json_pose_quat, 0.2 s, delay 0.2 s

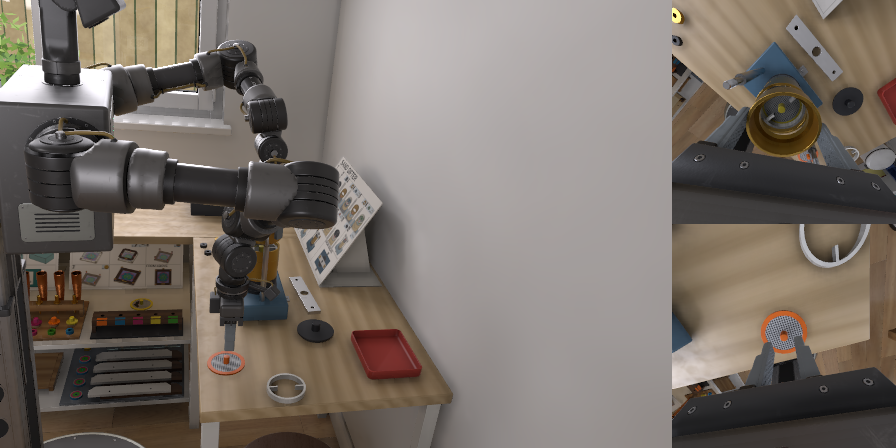R 360 -157 824, 0 0 -100, -16 -99 0, 29. L 482 96 975, 0 0 -100, 51 -86 0, 90. Base. Camera 162 -1164 1556, 35 85 -39, 94 -32 13
{"right": {"position": [0.360, -0.157, 0.824], "rotation": [0.001, -0.997, 0.079, -0.002], "gripper": 0.029}, "left": {"position": [0.482, 0.096, 0.975], "rotation": [0.001, 0.965, 0.263, 0.002], "gripper": 0.090}, "base": [0.000, 0.000, 0.000]}

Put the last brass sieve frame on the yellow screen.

{"right": {"position": [0.361, -0.157, 0.824]}, "left": {"position": [0.478, 0.097, 0.962], "rotation": [0.001, 0.965, 0.263, -0.001], "gripper": 0.081}}
